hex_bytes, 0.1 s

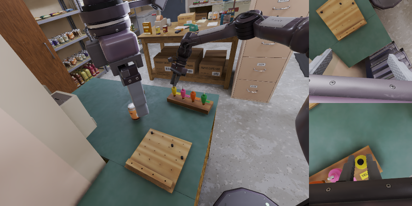R 40 523 793, -44 86 -25, -50 0 87, 22. L -74 164 235, 0 100 0, 39 0 -92, 110. Base. Camera 677, -11 64 76, 99 17 0

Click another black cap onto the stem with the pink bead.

8248037C8800800800CC6800800800800800800000800800800
